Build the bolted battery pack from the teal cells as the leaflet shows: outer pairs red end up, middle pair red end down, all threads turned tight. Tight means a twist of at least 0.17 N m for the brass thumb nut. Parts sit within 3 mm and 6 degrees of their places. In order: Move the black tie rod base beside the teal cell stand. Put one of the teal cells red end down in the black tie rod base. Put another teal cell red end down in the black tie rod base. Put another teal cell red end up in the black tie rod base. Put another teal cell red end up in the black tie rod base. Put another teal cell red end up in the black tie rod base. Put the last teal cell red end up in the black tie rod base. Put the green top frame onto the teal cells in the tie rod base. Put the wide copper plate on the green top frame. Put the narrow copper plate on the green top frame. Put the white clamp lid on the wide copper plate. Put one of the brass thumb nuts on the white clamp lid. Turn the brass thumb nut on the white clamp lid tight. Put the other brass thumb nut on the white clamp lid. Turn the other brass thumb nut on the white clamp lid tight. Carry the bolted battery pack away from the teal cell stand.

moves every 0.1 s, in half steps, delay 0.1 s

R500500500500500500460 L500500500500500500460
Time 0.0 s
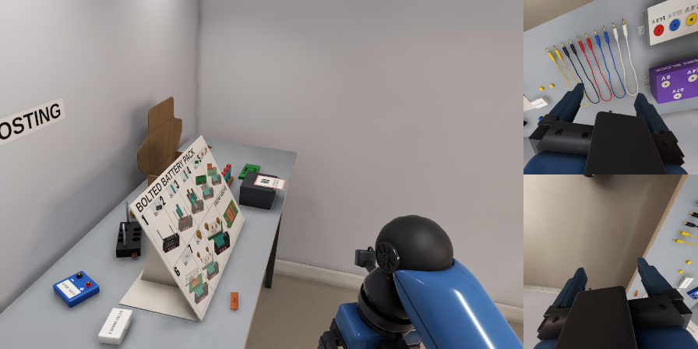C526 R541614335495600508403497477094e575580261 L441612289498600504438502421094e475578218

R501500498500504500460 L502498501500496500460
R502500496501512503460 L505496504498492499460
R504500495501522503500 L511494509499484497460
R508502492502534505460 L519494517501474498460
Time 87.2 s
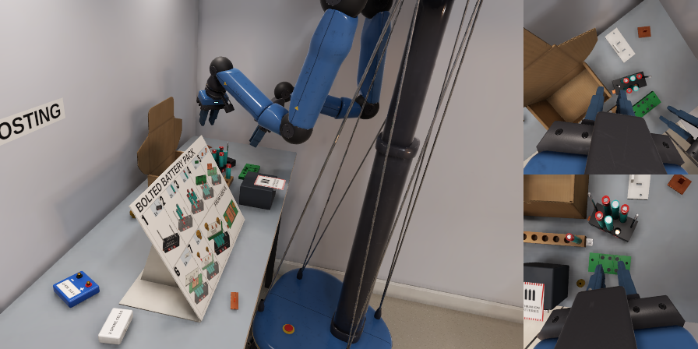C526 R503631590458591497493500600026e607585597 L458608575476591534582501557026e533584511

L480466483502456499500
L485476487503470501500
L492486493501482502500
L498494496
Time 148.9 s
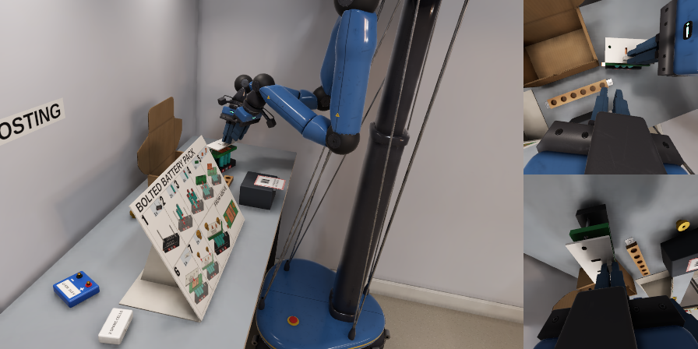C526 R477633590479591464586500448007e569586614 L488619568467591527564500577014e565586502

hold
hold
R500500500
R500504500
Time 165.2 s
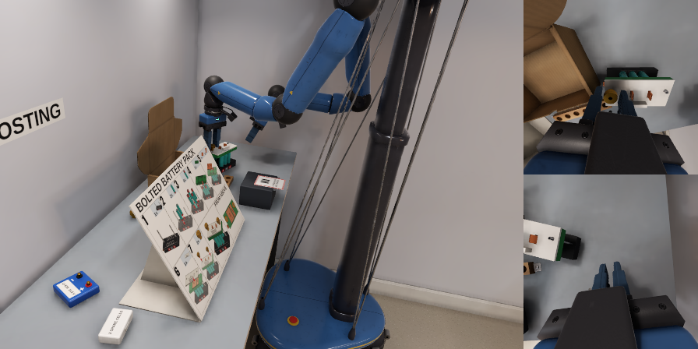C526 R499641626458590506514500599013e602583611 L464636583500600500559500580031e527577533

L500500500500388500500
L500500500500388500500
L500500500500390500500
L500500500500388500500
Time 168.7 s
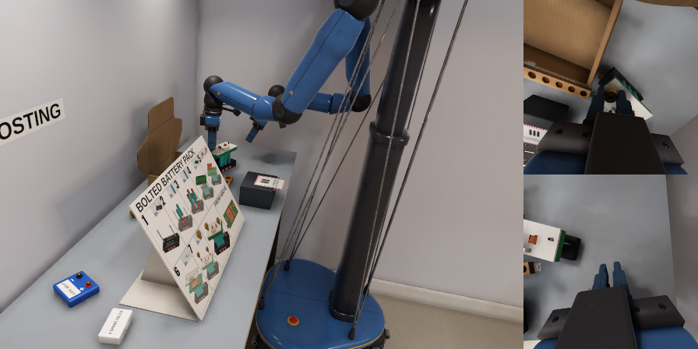C526 R499641626458590506514500599013e602583611 L464636583501600500506500600024e527577533

L498500500500612500500
L498500500500612500500
L498500502500612500500
L498500502500612502500
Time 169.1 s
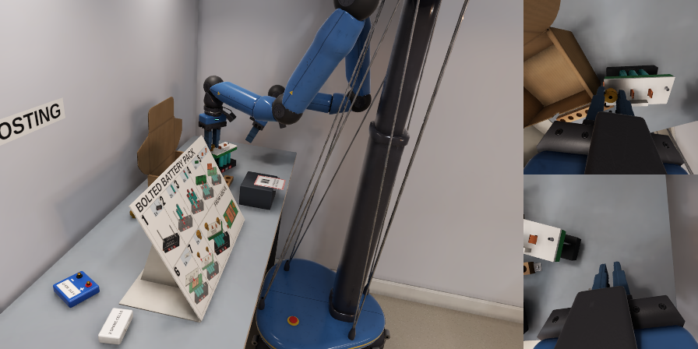C526 R499641626458590506514500599013e602583611 L464636582500600500579500562024e527577533

L498500502500612502500
L500500502500612500500
L500500502500612500500
L500500502500612500500
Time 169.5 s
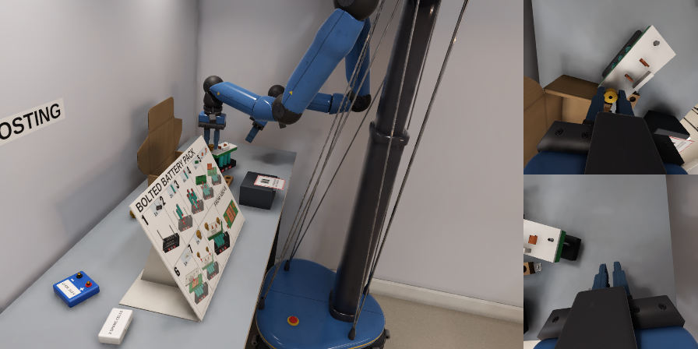C526 R498641626458590506514500599013e602583611 L464636582500600500600500492024e527577533

L502500502500610500500
L502500502500612500500
L502500502500612500500
L502500502500612500500
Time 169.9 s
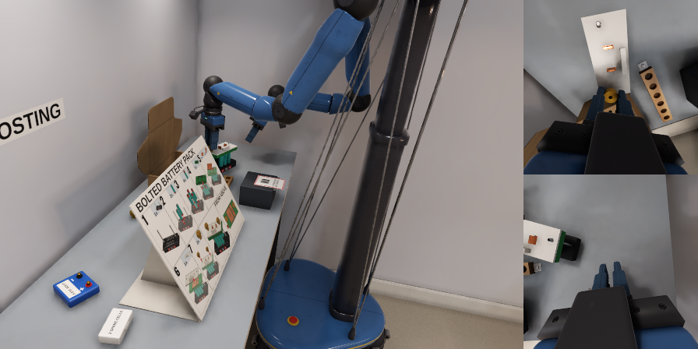C526 R498641626458590506514500599013e602583611 L464636583500600500552500414024e527577533

L502500502500612500500
L504500501500604500500
L504500501500564500500
L504500499500524500500
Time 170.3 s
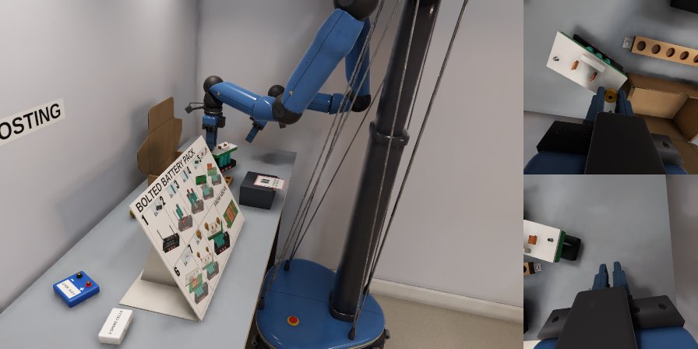C526 R498641626458590506514500599013e602583611 L464636583499600500477500403024e527577533

hold
hold
L502500502500498498510
L502500502500498498507
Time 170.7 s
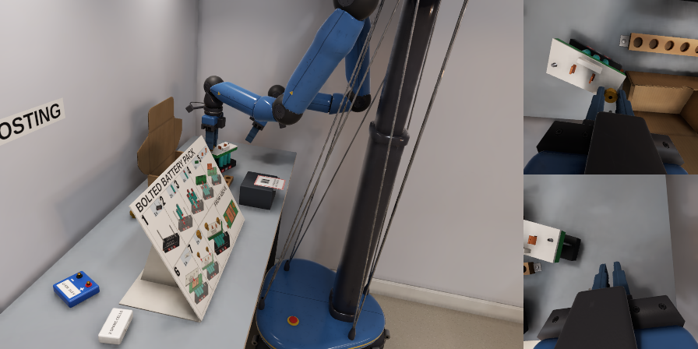C526 R498641626458590506514500599013e602583611 L464636583499600500472500404024e527577533

hold
hold
L502500500500492500500
L502500500500454500500
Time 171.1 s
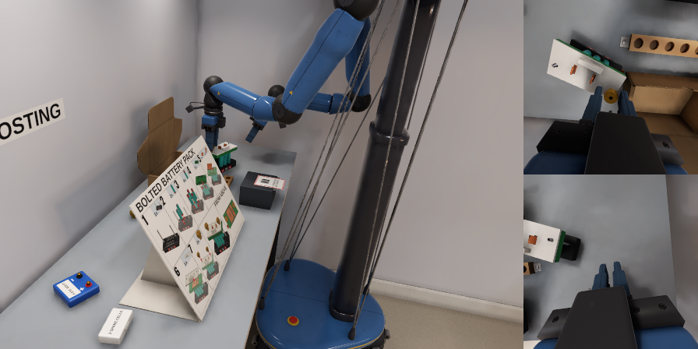C526 R499641626458590506514500599013e602583611 L464636583500600500473500404031e527577533

L500500498500412500500
L500498498500392500500
L500498500500388500500
L500500500500388500500
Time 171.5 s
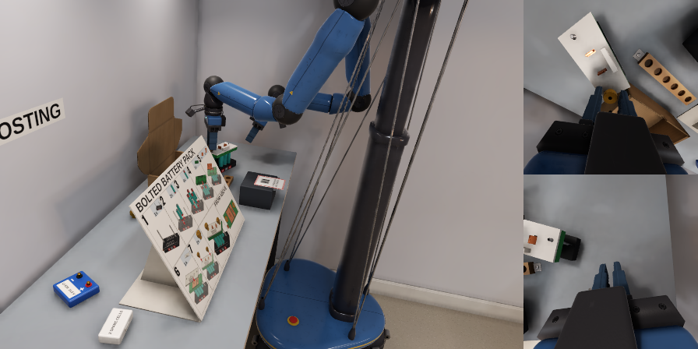C526 R499641626458590506514500599013e602583611 L464636583500600500538500407031e527577533

L500500500500388500500
L500500500500388500500
L500498500500390500500
L500498500500388500500
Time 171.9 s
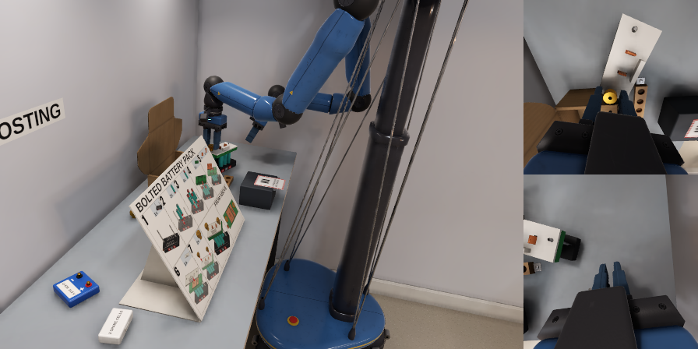C526 R499641626458590506514500599013e602583611 L464636583500600500594500467031e527577533

L500500500500388500500
L500500500500390500500
L500498500500390500500
L500498500500388500500
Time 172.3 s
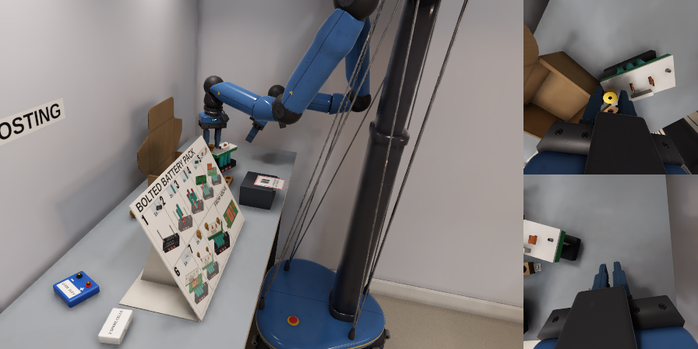C526 R498641626458590506514500599013e602583611 L464636583500600500588500548031e527577533

L500500500500388500500
L500500500500388500500
L500500500502388500500
L502500500502388500500
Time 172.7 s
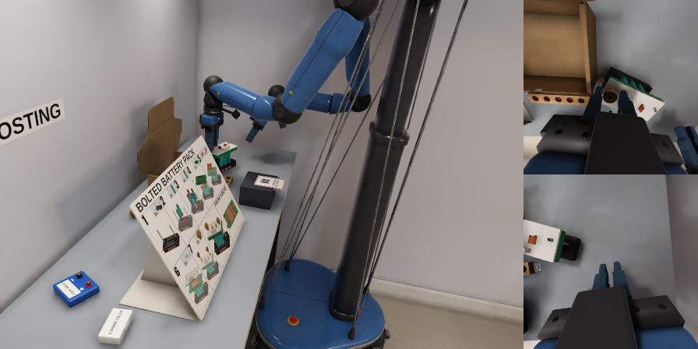C526 R499641626458590506514500599013e602583611 L464636583500600500521500598031e527577533

L502500500500390500500
L500498500500390500500
L500498500500388500500
L500500500500388500500
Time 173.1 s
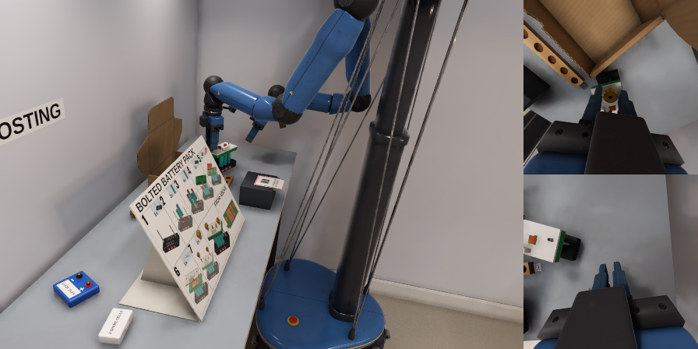C526 R499641626458590506514500599013e602583611 L464636583500600500441500581031e527577533

L500500500500388500500
L500498500500388500500
L500498500500388500500
L500500500500388500500
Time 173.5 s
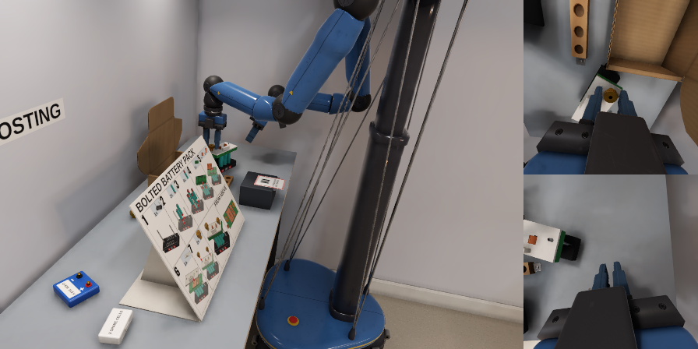C526 R499641626458590506514500599013e602583611 L464636583500600500400500509031e527577533

L500500500500396500500
L500500500500436500500
L500500500500478500500
hold
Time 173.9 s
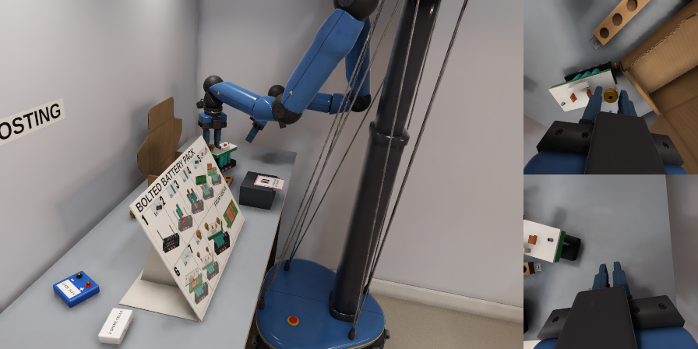C526 R499641626458590506514500599013e602583611 L464636583500600500413500451031e527577533

hold
L502498500500500500489
hold
hold
L500500500
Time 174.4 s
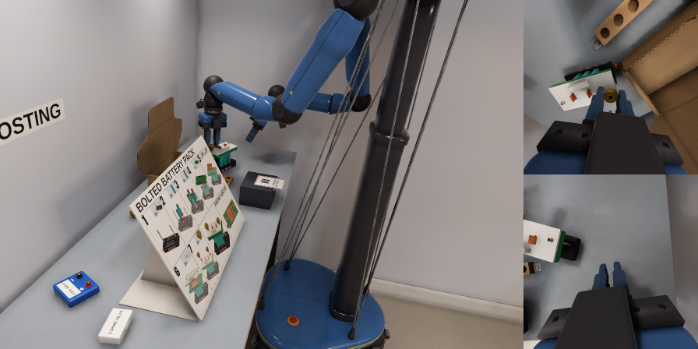C526 R498641626458590506514500599013e602583611 L464636583500600500413500451024e527577533

L500500500500510500500
L500500500500548500500
L500500500500588500500
L500500500500608500500
